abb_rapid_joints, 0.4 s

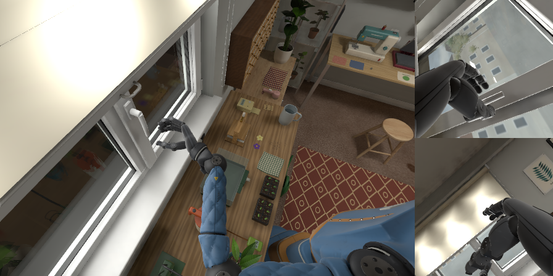R joints 86 42 -26 112 -91 49 -87, 383 -100 1861, -12 99 0, 94 12 31, 96, tips 17 -13 122, 29 106 124, 6 107 125, -18 107 121. L joints 63 73 -64 98 -10 -53 8, 598 593 1494, 41 91 -4, -91 40 -14, 37, tips 16 -17 124, 26 -70 124, 6 -71 123, -15 -76 121. Torso joints 703. Camera 183 591 2075, 51 -21 -84, -35 -94 2
T_ROB_R: MoveAbsJ [86.5,41.9,-26.5,112.0,-90.9,48.5,-87.4], vmax, fine, tool0;
T_ROB_R: g_MoveTo 96.0;
T_ROB_R: Set_thumb [16.8,-12.7,121.9];
T_ROB_R: Set_index [29.1,105.9,123.5];
T_ROB_R: Set_middle [5.6,107.0,124.6];
T_ROB_R: Set_ring [-18.0,106.8,121.1];
T_ROB_L: MoveAbsJ [62.8,72.7,-63.5,98.0,-10.3,-52.8,8.3], vmax, fine, tool0;
T_ROB_L: g_MoveTo 36.5;
T_ROB_L: Set_thumb [16.4,-17.4,123.9];
T_ROB_L: Set_index [25.6,-70.0,124.0];
T_ROB_L: Set_middle [5.6,-70.7,123.3];
T_ROB_L: Set_ring [-15.2,-76.3,120.9];
Set_torso [702.6];

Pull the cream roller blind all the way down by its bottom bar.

T_ROB_R: MoveAbsJ [86.5,41.7,-26.6,111.9,-91.0,48.5,-87.6], vmax, fine, tool0;
T_ROB_L: MoveAbsJ [60.5,77.5,-58.1,109.7,-11.7,-59.6,23.3], vmax, fine, tool0;
T_ROB_L: g_MoveTo 41.6;
T_ROB_L: Set_thumb [16.5,-17.2,123.9];
T_ROB_L: Set_index [26.2,-75.5,124.8];
T_ROB_L: Set_middle [5.6,-75.6,124.5];
T_ROB_L: Set_ring [-14.8,-76.4,120.8];
